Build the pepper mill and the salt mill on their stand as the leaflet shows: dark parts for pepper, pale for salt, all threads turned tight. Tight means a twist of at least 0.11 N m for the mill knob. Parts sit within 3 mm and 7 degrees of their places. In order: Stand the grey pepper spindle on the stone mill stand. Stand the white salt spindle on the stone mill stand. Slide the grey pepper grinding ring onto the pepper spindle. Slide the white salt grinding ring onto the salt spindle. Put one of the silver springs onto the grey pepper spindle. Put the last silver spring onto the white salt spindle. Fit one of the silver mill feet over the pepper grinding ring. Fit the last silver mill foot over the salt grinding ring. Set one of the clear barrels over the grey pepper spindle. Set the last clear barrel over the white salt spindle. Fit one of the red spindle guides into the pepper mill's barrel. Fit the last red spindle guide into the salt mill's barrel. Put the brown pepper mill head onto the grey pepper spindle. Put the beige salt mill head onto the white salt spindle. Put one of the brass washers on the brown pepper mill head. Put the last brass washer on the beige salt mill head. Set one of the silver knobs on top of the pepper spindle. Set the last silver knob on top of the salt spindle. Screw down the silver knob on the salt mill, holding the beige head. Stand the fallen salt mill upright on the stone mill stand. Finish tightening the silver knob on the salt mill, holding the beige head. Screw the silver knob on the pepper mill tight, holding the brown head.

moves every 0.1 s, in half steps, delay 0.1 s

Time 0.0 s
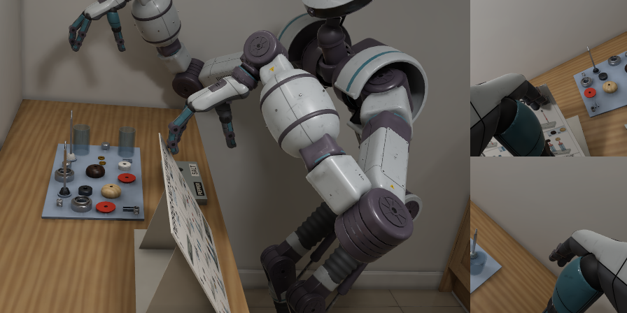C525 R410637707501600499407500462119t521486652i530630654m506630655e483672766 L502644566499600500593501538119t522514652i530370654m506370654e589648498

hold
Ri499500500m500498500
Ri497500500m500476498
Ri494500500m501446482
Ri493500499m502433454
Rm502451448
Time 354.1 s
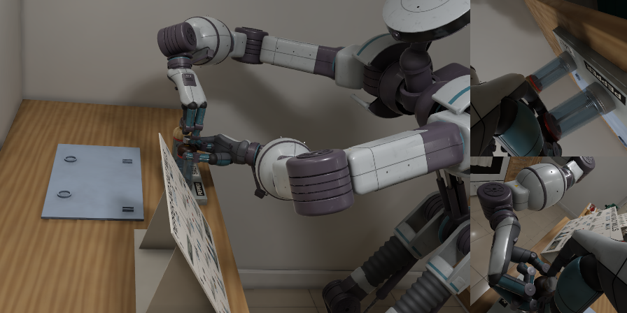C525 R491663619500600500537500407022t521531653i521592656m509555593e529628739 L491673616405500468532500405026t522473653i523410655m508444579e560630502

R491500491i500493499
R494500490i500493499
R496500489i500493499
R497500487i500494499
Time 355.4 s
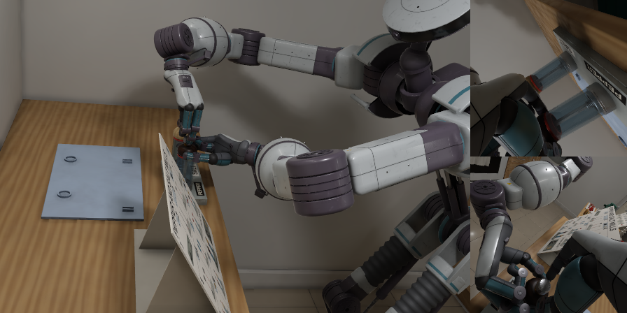C525 R489663615500600500537500407018t521531653i523585655m509555593e526629735 L491673616405500468532500405026t522473653i523410655m508444579e560630502

R497500510
R493500505
R488500501
R487502500
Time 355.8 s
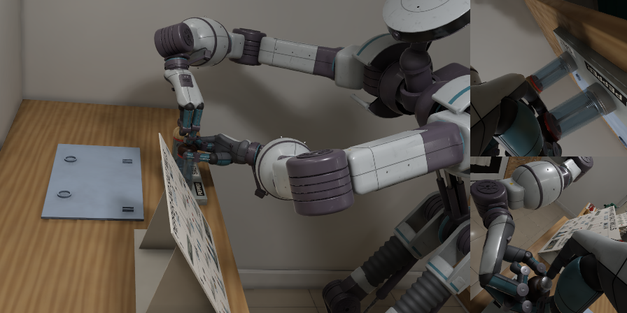C525 R489663616500600500537500407019t521531653i523587655m509555593e527629736 L491672616405500468532500405026t522473653i523410655m508444579e560630502

R487500500 Lt505469491
R487500503i500497500
R488500505
R489500508
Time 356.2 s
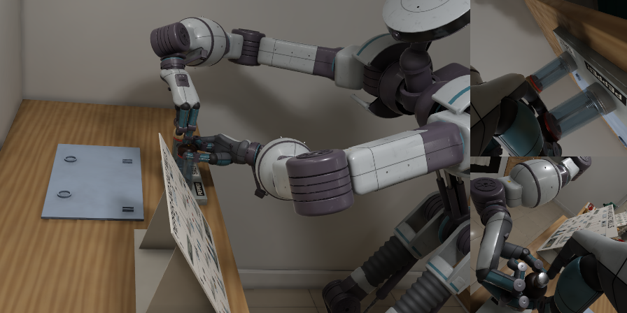C525 R487663616500600500537500407019t521531653i523587655m509555593e526629735 L491672616405500468532500405026t522473653i523410655m508444579e560630502

R491500509i500497500
R493500510
R495500511
R495500513i500497499e504492506
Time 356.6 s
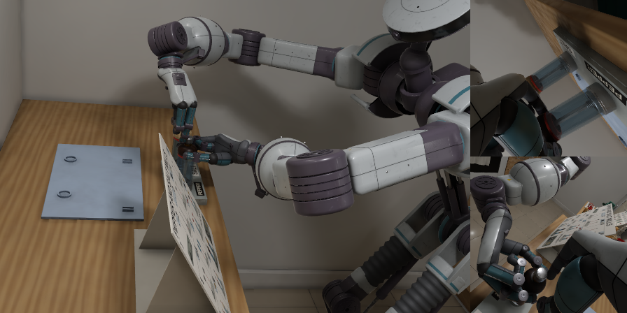C525 R485663618500600500537500407019t521531653i522586655m509555593e527629735 L491672616405500469531500405026t522473653i523410655m508444579e560630502

R497500514i500496499
R498500513
R501502512
R504502511
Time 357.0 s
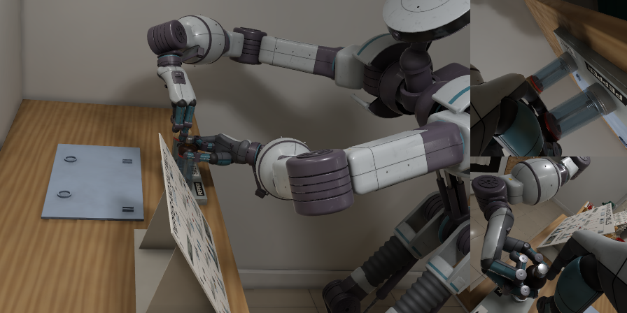C525 R484663620500600500537500407019t521531653i522585655m509555593e528628737 L491672616405500469531500405026t522473653i523410655m508444579e560630502

R507504513
R507504513
R510504512
R513502506i499500500
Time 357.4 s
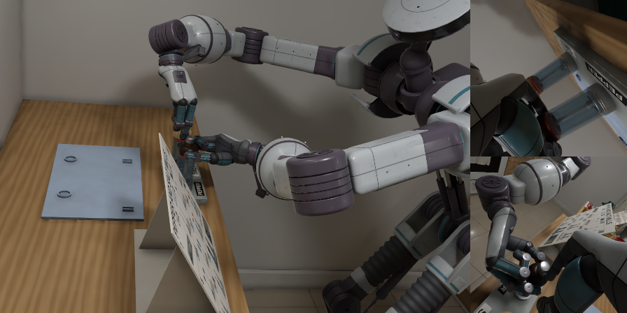C525 R485663623500600500536500407017t521531653i523583654m509555593e529628739 L492672616405500469531500405026t522473653i523410655m508444579e560630502

R513502505i499502500
R514502503i499505500
R513502502
R514502498i498508501
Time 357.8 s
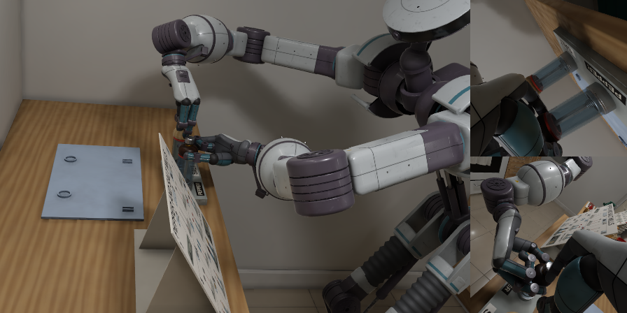C525 R487663624500600500536500407016t521531653i523579654m509555593e530628741 L491672616405500469531500405026t523474653i523411655m508444579e560630501

R513502496i498509502
R513502493i498510502
R513504493i498511502
R511504492i498511501 Lt504467491i503529491
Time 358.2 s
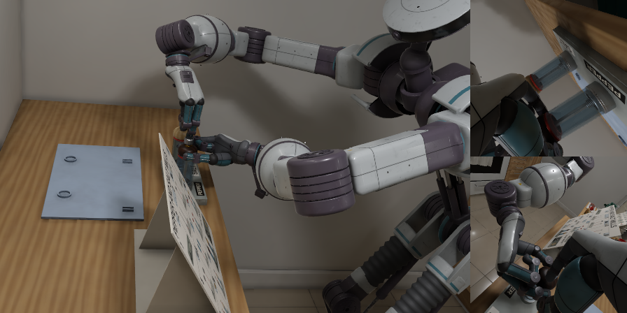C525 R489663624500600500537500407016t521531653i523580654m509555593e531628742 L491672615405500468532500405027t523475653i523412655m508444579e560630501

R510504489i498512502
R507502486i498513502
R505502485i497513502
R503502486
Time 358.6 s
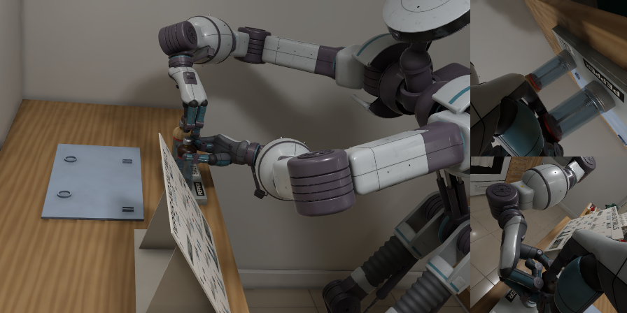C525 R492663623500600500537500407018t521531653i523584655m509555593e531628742 L490672615405500468532500405027t524475653i522412654m508444579e560629501

R501502485
R498500504 L500500500500500500500
Ri498504500
Ri499500499
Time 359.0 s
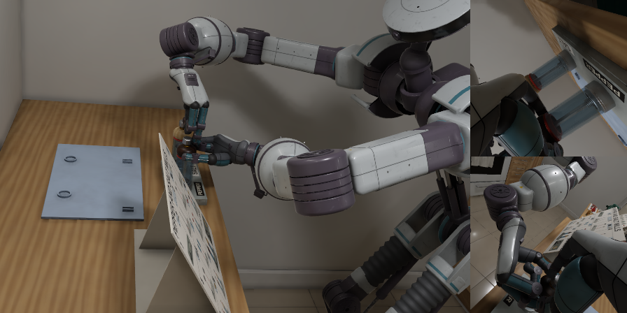C525 R492663621500600501537500407022t521531653i522592656m509555593e530629741 L490672615405500468532500405027t524475653i522412654m508444579e560629501

R500502500500500500500i500496499
Ri500495499
R498500499i500494499
R500498509i500493499 L502502501
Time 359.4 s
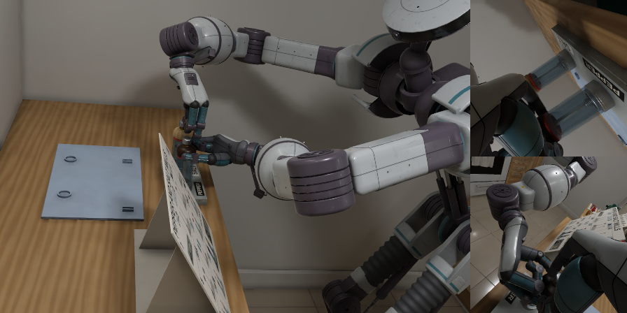C525 R492663622500600500537500407023t521531653i521593655m509555593e531629742 L490672615405500468532500405027t524475653i522411654m508444579e560629501

R500498527i500493499 L504502504
R504498527i500494499 L505504507
R514500503i500497500 Lt503467491i505530491
R515500474i500499500
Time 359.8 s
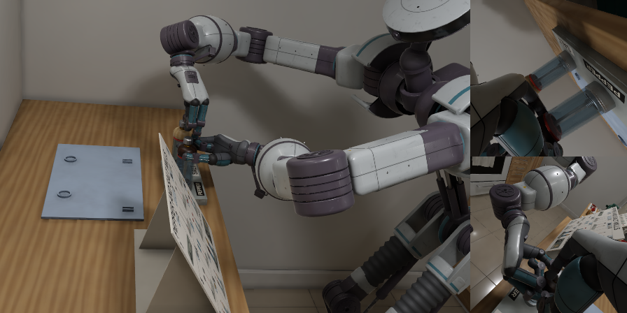C525 R492663626500600500537500407019t521531653i522585654m509555593e533629744 L491673616405500468532500405027t523475653i522411654m508444579e560630501

R504502457i500501500
R489502452i500501500
R477506453e471502461 L500502500
R477508461e475500465
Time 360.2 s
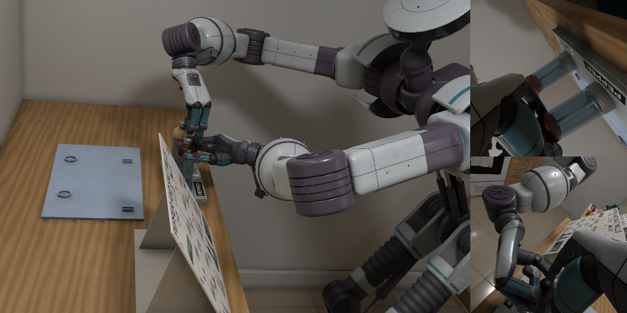C525 R493663619500600501537500407019t521531653i523585654m509555593e530630740 L491673616405500468532500405027t522474653i522411654m508444579e560630502

R486506479
hold
hold
hold
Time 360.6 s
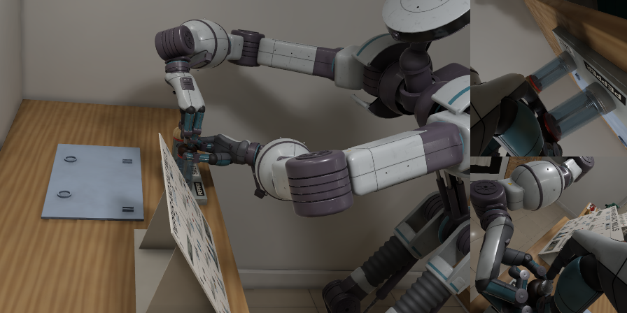C525 R490664614501600501537500407019t521531653i523585654m509555593e526630735 L491673616405500468532500405027t522474653i522411654m508444579e560630502

hold
R502500501i500501500
R504502502t500504500i500497500
R503502504t500507500i501494500
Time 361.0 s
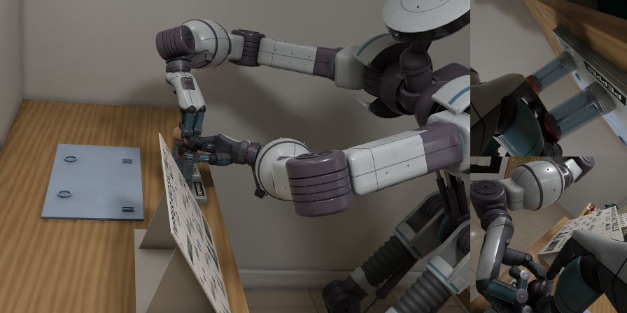C525 R491664614500600500537500407019t521531653i523586654m509555593e526630735 L491673616405500468532500405027t522474653i522411654m508444579e560630502

Rt500510500i501491500
Rt500503500i500495500
Rt501507498i501494498m500500498
R500500500t502519493i503482493m500499496
Rt503531488i505471488
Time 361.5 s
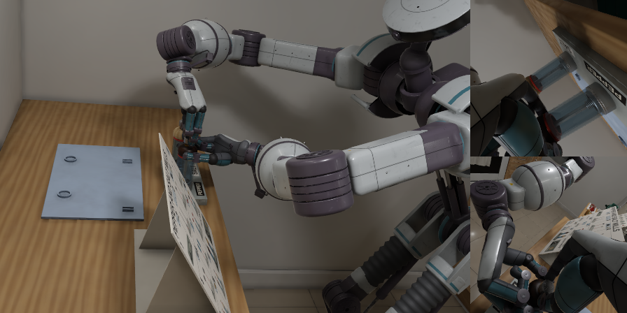C525 R491664615500600500537500407011t521536654i523580655m509555593e527630736 L491673616405500468532500405027t522474653i522411654m508444579e560630502

Rm500500496
Rt504530489i505471489m500500496
Rm500500496
Rm500500496
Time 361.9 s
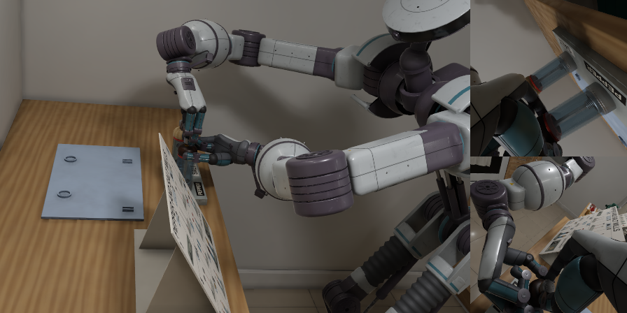C525 R491665615500600500537500407007t521539652i523578654m509554588e527630736 L491673616405500468532500405027t522475653i522411654m508444579e560630502

hold
R500496500m500500496
hold
Rm500500496
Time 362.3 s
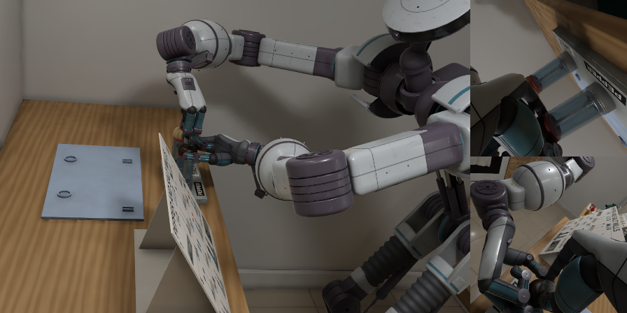C525 R491664615500600500537500407007t521539652i523578654m509554583e527630736 L491673616405500468532500405027t522474653i522411654m508444579e560630502

hold
hold
R500496500500516500500t505531488m500501499
R500496500500532500500
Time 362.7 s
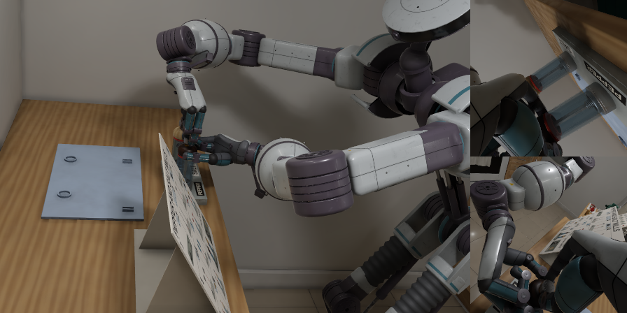C525 R491664615500600500537500407007t521538653i523578654m509554579e527630736 L491673616405500468532500405027t522474653i522411654m508444579e560630502

R500496500499542502500
R502496501499542502500
R502496501500542500500
R500496500500540500500e517484524
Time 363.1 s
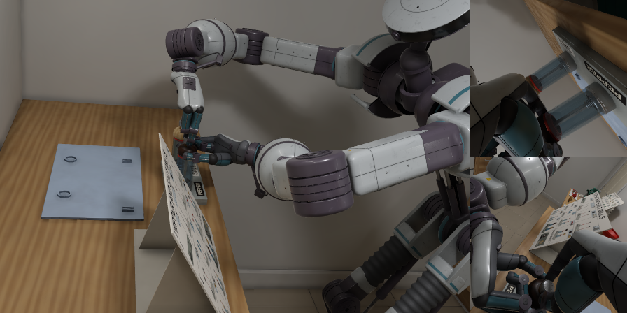C525 R491664615500600500513500401008t521539652i523578654m509555579e530629741 L491673616405500468532500405027t522475653i522411654m508444579e560630502

R500498500499540502500
R500496500499542502500
R502498501500542500500
R500498500500542500500
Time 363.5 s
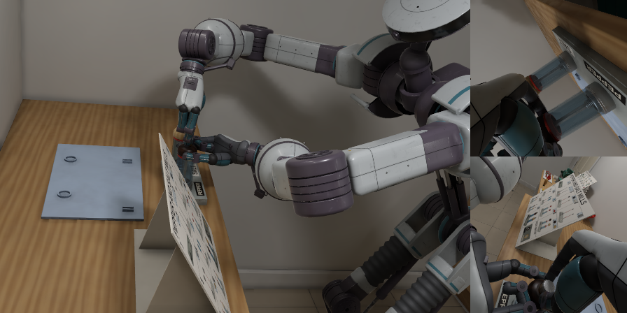C525 R491664615500600500485500401008t521539652i523578654m509555579e533626745 L491673616405500468532500405027t522475653i522411654m508444579e560630502

R500496500499542502500 L500502500
R500496500499542502500
R500496500500540500500e501490503
R500496500500540500500
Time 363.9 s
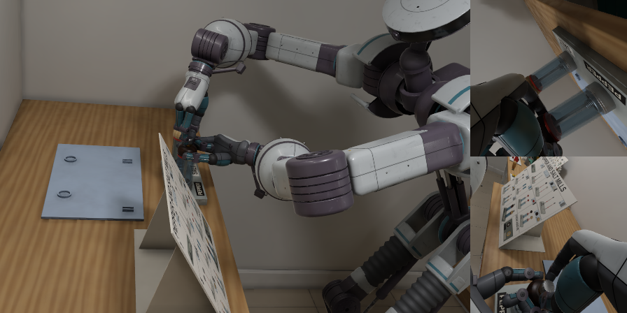C525 R491664615500600500457500410008t521539652i523578654m509555579e535626747 L491673616405500468532500405027t522475653i522411654m508444579e560630502

R500496500500542500500
R500496500499540502500
R500496500501526503500
hold
